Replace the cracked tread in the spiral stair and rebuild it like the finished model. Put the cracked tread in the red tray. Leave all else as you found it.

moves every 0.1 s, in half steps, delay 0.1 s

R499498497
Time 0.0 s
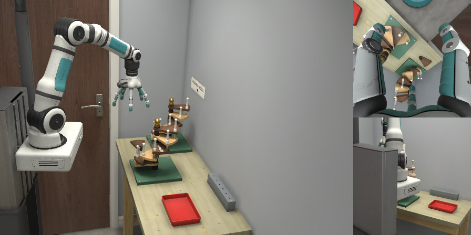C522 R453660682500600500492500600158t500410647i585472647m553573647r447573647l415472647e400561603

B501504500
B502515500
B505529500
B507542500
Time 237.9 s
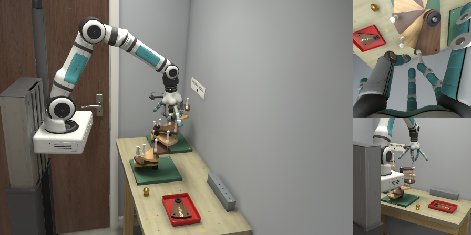C522 R508670662511599506581487557023t500480646i613463629m512515647r488515647l388464629e417562624

Rm500501500r500501500
Rt500490504i496501503m506509503r494509503l503501503
Rt500467508i488504510m519527507r481527507l512504510
Rt500446504i479507514m532545504r468544504l521507515
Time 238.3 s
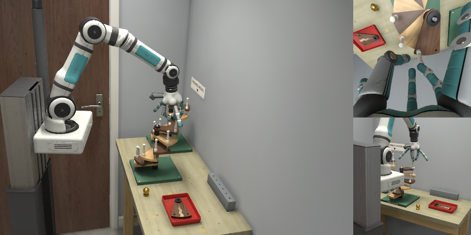C522 R508670662511599506581487557035t500474649i610464631m515520649r485521649l389464631e417562624

Rt500445496i478507513m534546496r466546496l523507514
Rt500461493i484505509m523532493r476532493
Rt500481494r488517494
hold
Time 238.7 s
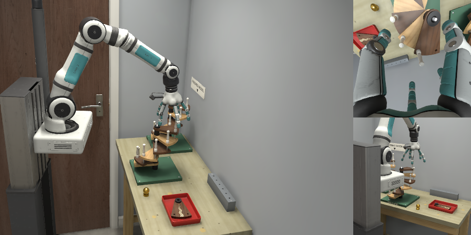C522 R508670662511599506581487557158t500410648i587472646m551570648r449570648l413471646e417562624

hold
R485498479500494500500t500503500i498501500m500500499r500499500l503501501
R470500457499488502500t500507501i495502500m498496500r503496500l506502501
R455502431499480502500t500510500i492503500m496494500r505494500l508503500
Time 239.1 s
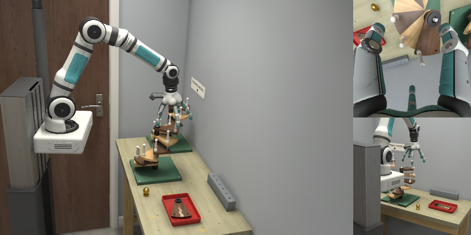C522 R507670659511599506580488559158t500411647i584473647m552571647r448572647l415472647e414560622

R446506416499472502500t500510500i491503500m494492500r506492500l509503500
R443518410498470504500t500509499i490503499m494492499r506492499l510503499
R444532413497468503500t500507499i490503499m494492499r506492499l510503499
R448546417497468503500t500505500i490503500m494492500r506492500l510503500
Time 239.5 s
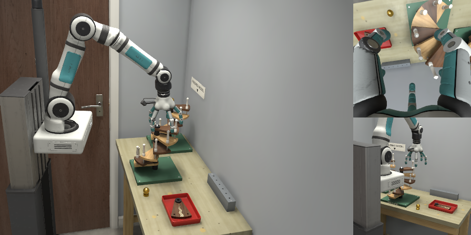C522 R495674642508599507566489574135t500424647i572477647m545561647r456561647l428476647e406557616

R449556422497468503500t500505500i491503500m494492500r506492500l510503500
R454568428497468503500t500506500i490503500m493491500r506491500l510504500
R459578437495470502500t500508500i489503500m493491500r506491500l511504500
R467586449495470502500t500508500i489504500m493491500r506491500l511504500
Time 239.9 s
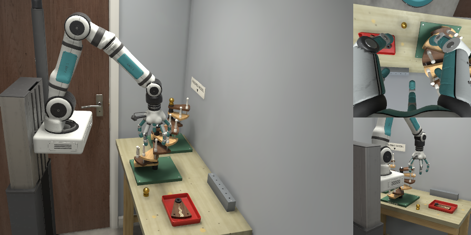C522 R485687626504600507547492588113t500432646i560480647m537551646r463551647l440481647e408557613

R473592460495468502500t500508500i489504500m493491500r507491500l511503500
R482600475495468502500t500508500i489504500m493490500r507490500l511503500
R491604485496468500500t500508500i489503500m493490500r507490500l511503500
R496608494496468500500t500509500i489503500m493490500r507490500l511504500
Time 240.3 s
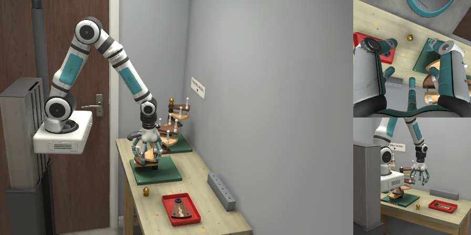C522 R481708619501600504525496597088t500442647i547485647m529540647r471540647l453485647e423563613

R497610497496470500500t500510500i489504500m493491500r507491500l511504500
R498608499496470500500t500511500i489504500m493491500r507491500l511504500
R498602499496472498500t500511500i495502500m497496500r503496500l505502500
R496582498498476499500t500511500i495502500m497496500r503495500l505502500
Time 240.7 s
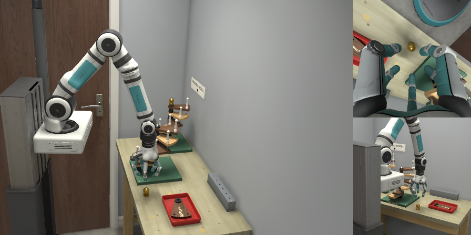C522 R481734619500600501500499600059t500457647i533489647m520528647r480528647l467489647e443577615

R496556498498484499500t500510500i496501500m498497500r502497500l504501500
R498526499t500502500i495501499m498496499r503496499l505501499
R498506499501498498500t500511496i482506493m489485493r511485493l518506493
Rt500503500i499500500m500499500r500499500l501500500
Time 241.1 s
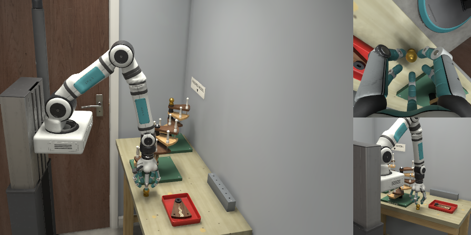C522 R480742619500600500492500600048t500464646i529491646m518525646r482524646l472491646e449583616

R499498497500500500500t500502500i498501500m499499500r501499500l501501500
Rt500499502i508497503m505507503r495507503l492497503
R498498499
R498500499
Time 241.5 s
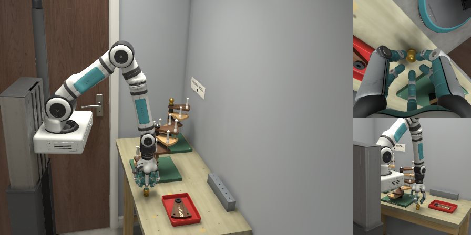C522 R480742619500600500492500600043t500469646i526491646m517523646r483523646l473491646e449583616

R499512497
R499524497i501500500l499500500
R499536497
R499540497
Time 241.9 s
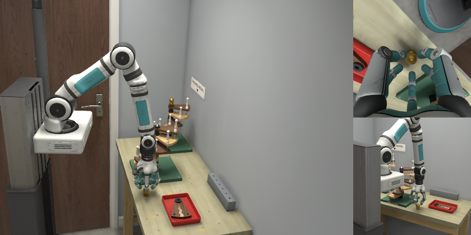C522 R480747619500600500492500600046t500469647i529490647m518525646r482525647l471490646e452587616

R499536497
R498526499
R498514499
hold
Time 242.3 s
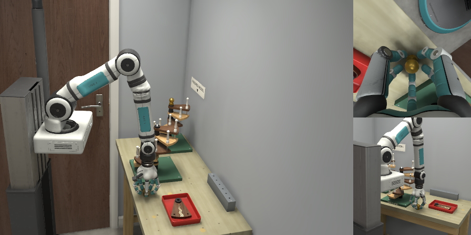C522 R480753619500600500492500600046t500469647i529490647m518525646r482525647l471490646e456592616

hold
Rt500502500i499501500m499499500r501499500l501501500
Rt500505500i495502500m497496500r503496500l504502500
Rt500505500
Rt500505500i495501500m497496500r503496500l505501500
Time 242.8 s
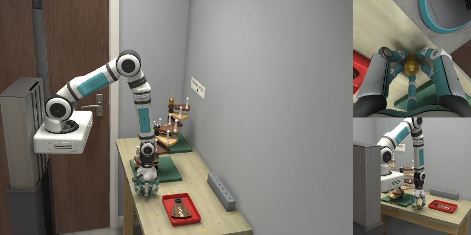C522 R480754619500600500492500600039t500473647i526492647m516522646r484522647l473492647e456592616

Rt500505500i495501500m497496500r503496500l505501500
Rt500505500i495501500m497496500r503496500l505501500
Rt500505500i495502500m497496500r503496500l505502500
Rt500505500i495502500m497496500r503496500l505502500
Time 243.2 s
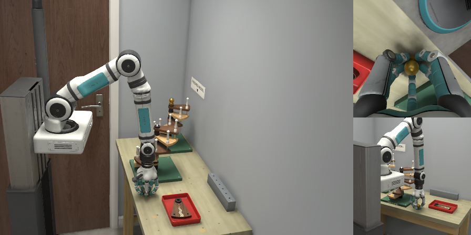C522 R480754619500600500492500600029t500478647i521493647m513519647r487518647l478493647e456592616

Rt500505500i495502500m497496500r503496500l505502500
Rt500500499i495502500m497496500r503495500l505502500
Ri495502500m500499500r501499500l506502500
Rt500505498i495502497m497495497r504495497l506502497
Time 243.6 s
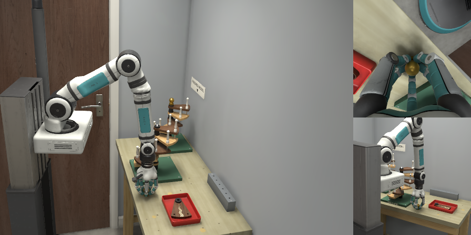C522 R481753619500600500492500600022t500481646i517494648m511515647r489515648l483494648e456592616

Rt500514494i484505489m490486490r510486489l516505489
Rt500520489i474508481m484478482r516478482l526508481
Rt500521487i471509479m482476479r517476479l528509479
Rt500520488i472509480m483476480r517476480l527509480
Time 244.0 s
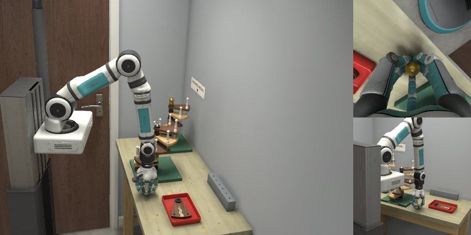C522 R480754619500600500492500600017t500484646i515495646m510514646r491514646l485495646e456592616

hold
hold
R499480497500498500500
R499456497500492500500
R498428499500476500500
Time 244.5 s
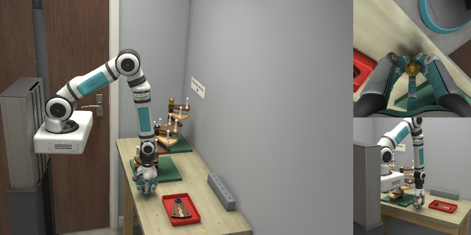C522 R481749618500600500490500599017t500485646i515495646m510514646r491514646l485495646e454588616

R496408498500462500500
R498394499500452500500
R498390504500448500500
R501390513500448500500
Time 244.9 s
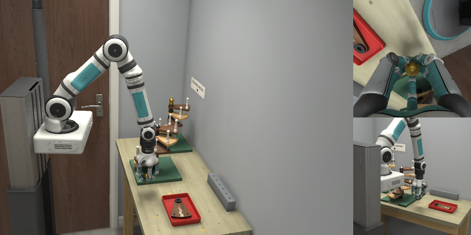C522 R480728619500600500458500591017t500485646i515495646m510514646r491514646l485495646e438573615

R503394523500448500500
R504398536499448502500
R506402546499448502500t500520487i473509480l526509481
R508408558502446501500
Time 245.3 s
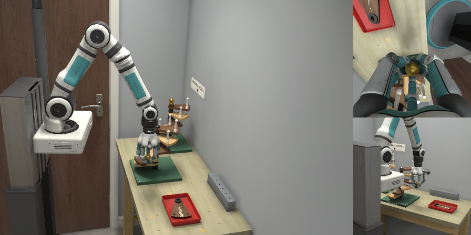C522 R482706627500600499427500568017t500485645i515495646m510514646r491514646l485495646e421562617

R507412566502446501500
R507416575500448500500
R509422580500448500500
R511430585502448501500
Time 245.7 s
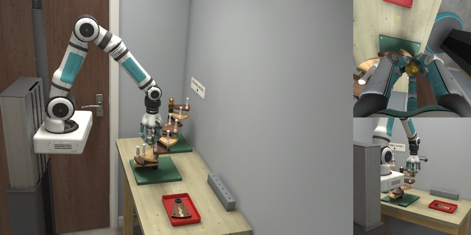C522 R484688643500600499406501534017t500485645i515495646m510514646r491514646l485495646e410559619

R512438590502448501500
R511450596502448501500
R512460601502448501500
R512470594502452501500
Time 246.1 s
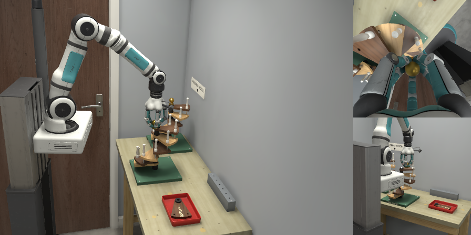C522 R487676666500600500400500491017t500485645i515495646m510514646r491514646l485495646e410559624

R509482580500458500500
R505502550501466498500
R501516522503474499500i474509481r516476481l525509482
R500514504502486501500
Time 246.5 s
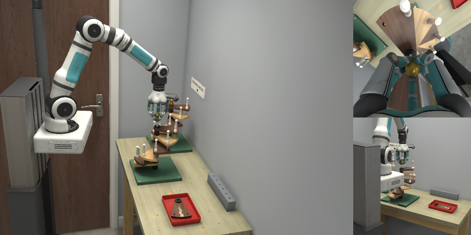C522 R488677676500600500405500469017t500485645i515496646m510514646r491514646l485495646e414562630

R498504499
hold
hold
R499506497t500524484i470511477m481472476r519473476l529511478
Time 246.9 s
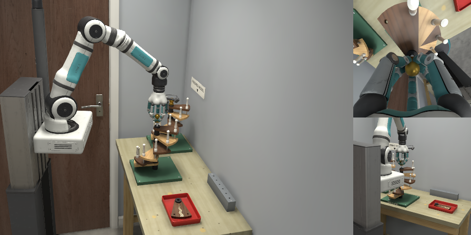C522 R488678676500600500406500467017t500485645i515496646m510514646r490514646l485495646e415562630

R501514498501500498500t500528479i464512469m478468468r522468468l534513470
R501516498t500529478i464512468m477467467r522468467l535513469
R499512497r522467467l535512469
R497512497i464512468
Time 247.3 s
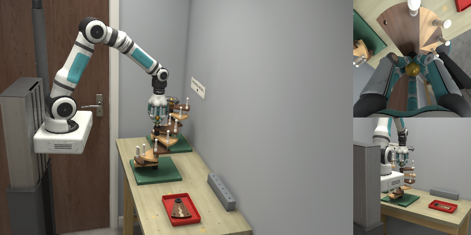C522 R489681677500600500406500467016t500486645i515496646m510514646r491514646l485496646e416563631

R497512497
hold
hold
hold
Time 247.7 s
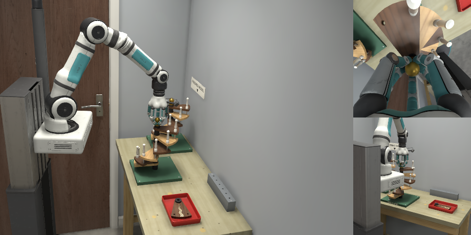C522 R488683676500600500406500467016t500485645i515496646m510514646r491514646l485496646e417563632

hold
R497498497501544498500
R497498497501586498500
R499498497503604499500
R498498499503606499500
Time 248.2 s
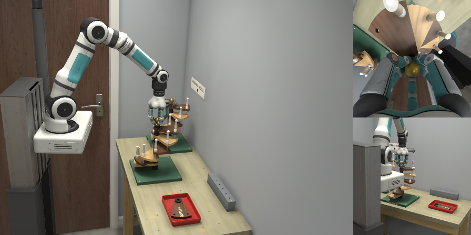C522 R488683676500600500400500507016t500485645i515496646m510514646r491514646l485496646e417563631

R498498499501606498500
R498498499500604500500m478467467l535513470
R498498499500604500500
R498498499501606498500
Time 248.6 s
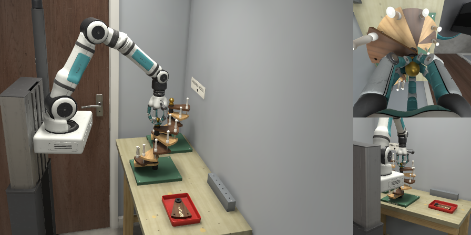C522 R488683676499600500434500575016t500485645i515496646m510514646r491514646l485496646e417563632

R498498499501606498500
R498498499501606498500
R500498500500606500500
R500498500500606500500
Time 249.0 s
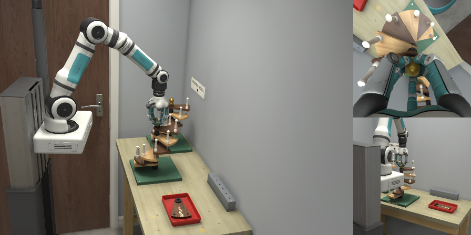C522 R488683676500600500506500600016t500485645i515496646m510514646r491514646l485496646e417563631

R500498500500606500500t500529477i464513469l534513471
R500498500500604500500
R500498500500604500500
R500498500500606500500
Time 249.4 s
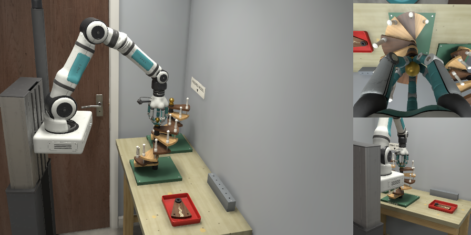C522 R488683676500600501574500567016t500485645i515496646m510514646r491514646l485496646e417563631

R500498500500606500500
R502498501500606500500
R503498499500604500500
R503498499500604500500
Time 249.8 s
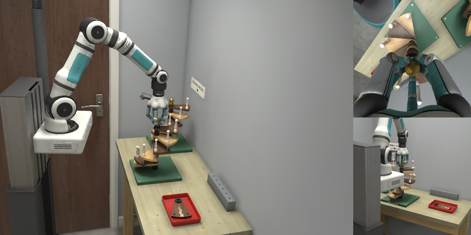C522 R488683676500600500600500495016t500485645i515496646m510514646r491514646l485496646e417563631

R501498498500606500500
R501498498502606501500
R501498498502606501500
R501498498502606501500
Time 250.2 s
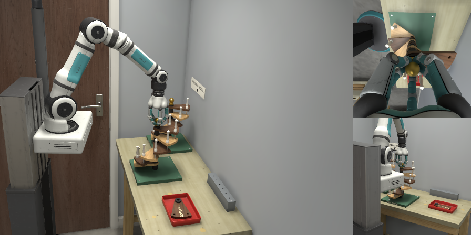C522 R488683677500600500568500426016t500485645i515496646m510514646r491514646l485496646e417563631

R501498498500606500500
R502498496502604501500
R502498496502604501500
R500498496502606501500
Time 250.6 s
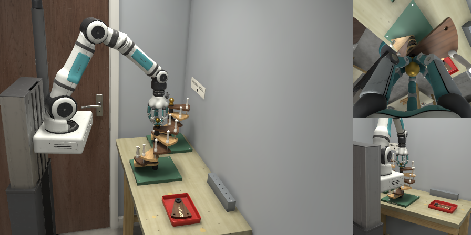C522 R488683677500600500497500400016t500485645i515496646m510514646r491514646l485496646e417563632

R499498497502606501500t500530476i465514469
R499498497502596501500
R499498497501558498500
R499498497501520498500
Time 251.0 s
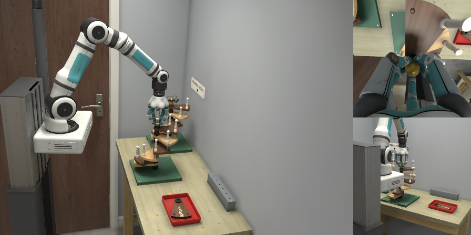C522 R488683677500600500432500427016t500485645i515496646m510514646r491514646l485496646e417563632

hold
hold
Rt500522485i474510481m483475479r516475480l525509482
R497498497503498499500t500507496i492503495m495492495r505492495l508503495
R497498497503496499500t500499500i500500501m500500501r500500501l500501500
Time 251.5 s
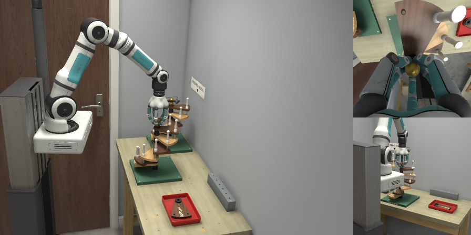C522 R488683677500600500430500429016t500485645i515496646m510514646r491514646l485496646e417563632

R497498497501496498500i501500500m501500500r500501500l500500499
R499498497500492500500t500500499m500500499l500500499
R499498497500484500500t500500499i500500499m500500499r500500499l500500499
R499498497500464500500t500498499i502499499m502502499r499502499l498500499
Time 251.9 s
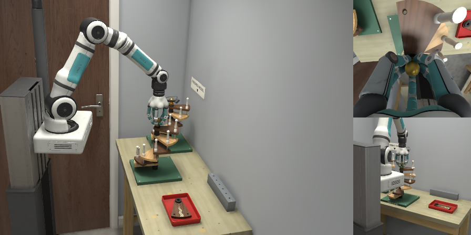C522 R488683676500600500433500425021t500483645i517496647m510516646r489516647l482495646e417563632

R497498497501442498500t500492500i508497499m505505500r496506499l493498500
R497498497500420500500t500487501i512496500m508509501r493510500l488496500
R497498497500404500500t500490501i510496501m506507501
R498498499500396500500t500495501r497504501l494498501
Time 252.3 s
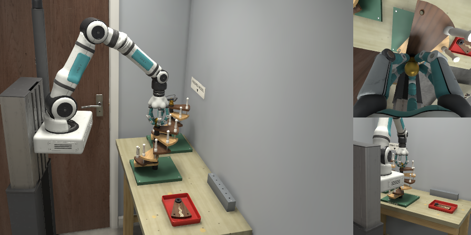C522 R488683676500600500475500403039t500472646i525493646m516522646r484523646l474492646e417563632

R498498499500394500500
R498498499500392500500
R497498497500392500500l501500500
R497498497500394500500
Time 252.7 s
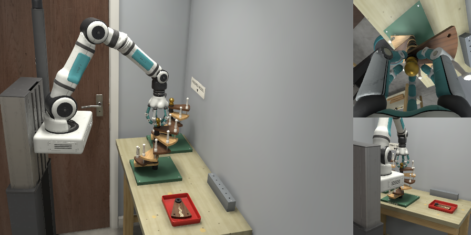C522 R488683677500600500552500414045t500470646i529491646m518525647r482525647l470491647e417563632

R499498497500394500500
R499498497500394500500
R499498497500394500500
R497498497500394500500
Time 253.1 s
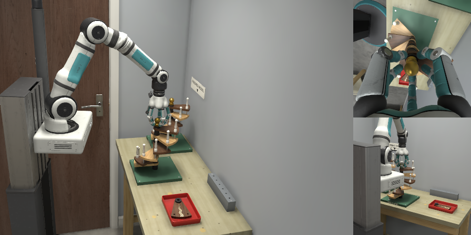C522 R488683676500600500597500476045t500470646i529491647m518525647r482525647l471491647e417563632

R497498497500394500500
R498498499500394500500
R498498499500394500500
R499498497500392500500
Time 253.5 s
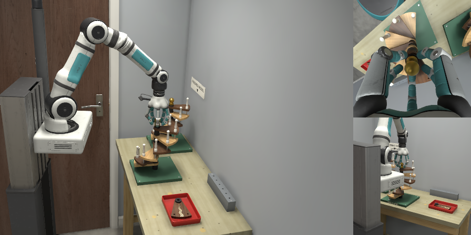C522 R488683677500600500586500552045t500470646i529491647m518525647r482525647l471491647e417563632

R497498497500392500500
R497498497500394500500t500502500i498501500m499498500r501498500l503501500
R496498498500394500500t500505500i495501500m497496500r503496500l505502500
R499498497501394498500r503496500l505502500
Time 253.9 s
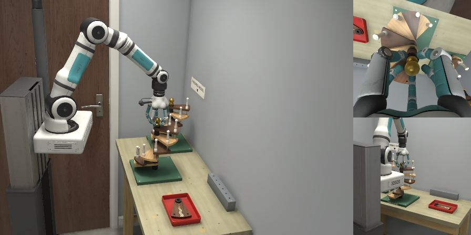C522 R488683676500600500523500597043t500471646i528491647m518524647r483524647l472491647e417563632

R499498497501394498500t500505500i495501500m497496500r503496500l504501500
R499496497500394500500t500505498i492503497m495493497r505493497l508502497
R498498499500394500500t500501500i499501500m499499500r501499500l502500500
R496498498500394500500t500503499i496502498m497496498r503496498l505502498
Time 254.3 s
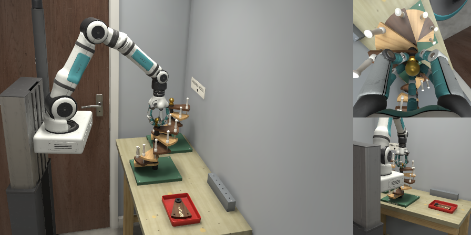C522 R489683676500600500448500585028t500477646i521493645m513518645r487518646l479493646e417563632

R497498497501392498500t500499501i502499501m501502501r499501501l498499501
R497498497501392498500m501501501
R499498497498394499500
R499498497498396499500i501500501l499500501
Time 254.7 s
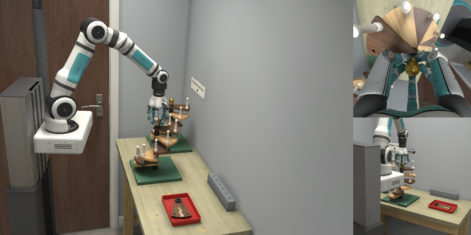C522 R488683676500600500403500522030t500477646i522493646m514518646r487518646l479493646e417563632

R499498497500416500500t500504500i497501500m498498500r502497500l503501500
R497498497502444501500t500505500i496502500m497496500l505502500
R497498497500472500500t500505500i495502500r503496500l505502500
R496498498501492498500t500505500i496501500m497496500r503496500l505502500
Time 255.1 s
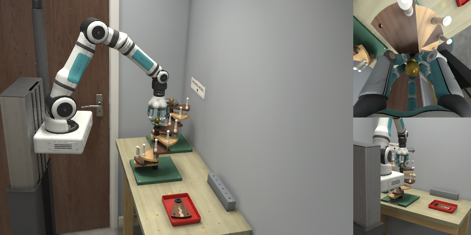C522 R488683676500600500405500469024t500480647i520494646m512516647r488516646l481494647e417563632

R498498499501504498500t500505500i495501500m497496500r500501500l501500500
R499498497500512500500t500502499i497501498m498498498r502498498l503501498
R499498497500542500500t500513492i481506488m488484488r512483488l520507488
R499500497500578500500t500522485i471510478m481474477r519473478l531510477
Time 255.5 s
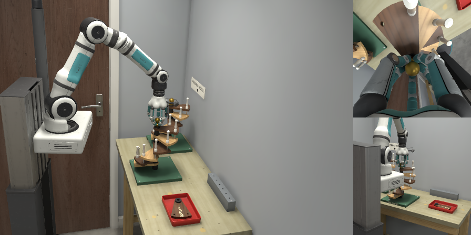C522 R489683676500600500403500475020t500483647i517494647m511515647r489516646l483495647e417563632

R496498498502598501500t500520487m481476479r517474479l529509479
R497496497502604501500t500521486i470510478m479475476r517473477l530510477
R499496497500606500500t500524482i467512472m476473471r519470472l533511472
R498496499500606500500t500527480i464513469m475470467r521467468l536512468
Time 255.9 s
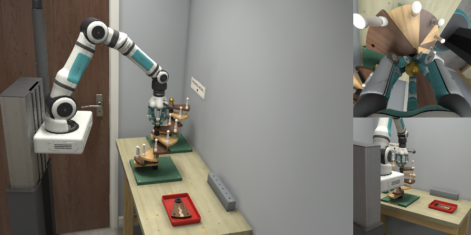C522 R488683676500600500415500553016t500485645i515495645m511513646r492514645l485495645e417563631

R498496499500604500500
R498496499500604500500m474470467
R498496499500606500500
R498496499501606498500
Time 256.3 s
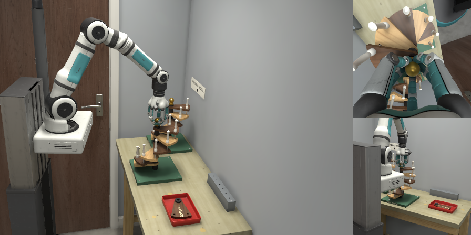C522 R488684676500600500477500597016t500485645i515495645m511512646r492514645l486495645e417563632

R498496499501606498500
R498496499502606501500
R500496500502606501500
R500496500500606500500
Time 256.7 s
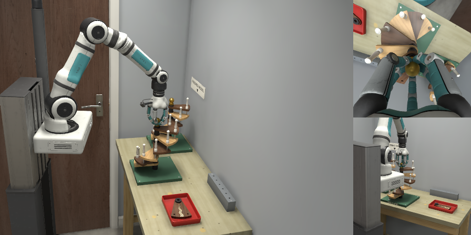C522 R488684676500600500544500590016t500485645i515495645m511512646r491514645l485495645e417563631

R500496500500604500500
R500496500501604498500i465514469m473471467r520467468
R500496500501606498500
R500496500502606501500
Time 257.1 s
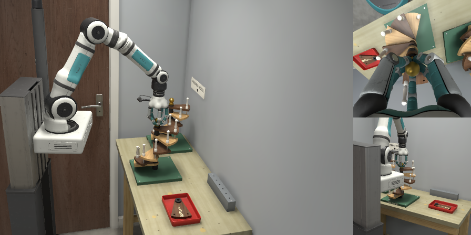C522 R488684676500600500594500534016t500485645i515495645m511513646r491513645l485495645e417563632

R501496498502606501500
R501496498501606498500
R501496498501606498500
R501496498502606501500
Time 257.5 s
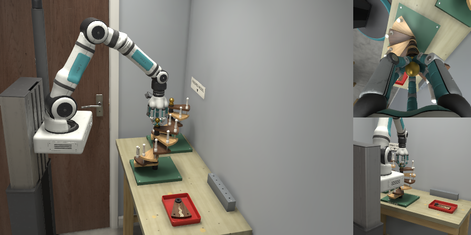C522 R488684676500600500586500449016t500485645i515495645m511513646r491513645l485494645e417563632

R501496498502606501500l536514468
R501496498501604498500
R501496498501604498500
R502496496503606499500
